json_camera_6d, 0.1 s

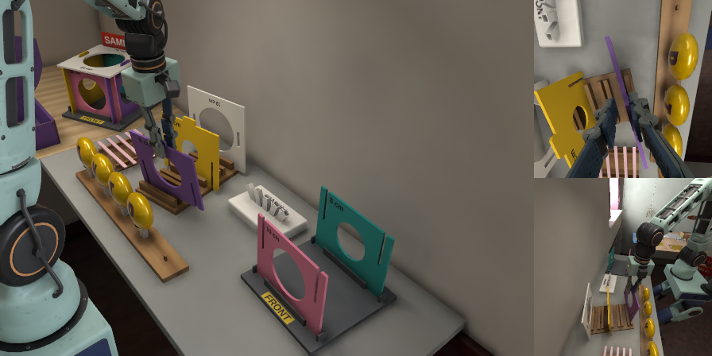R -217 -70 1024, 2 77 63, -59 52 -61, 20. Base. Camera 718, 2 -82 -58
{"arm": {"position": [-0.217, -0.070, 1.024], "rotation": [0.804, 0.362, -0.471, -0.594, 0.519, -0.615], "gripper": 0.020}, "base": [0.000, 0.000, 0.000]}

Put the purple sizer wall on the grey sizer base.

{"arm": {"position": [-0.217, -0.070, 1.024], "rotation": [0.804, 0.363, -0.471, -0.594, 0.519, -0.615], "gripper": 0.000}, "base": [0.000, 0.000, 0.000]}
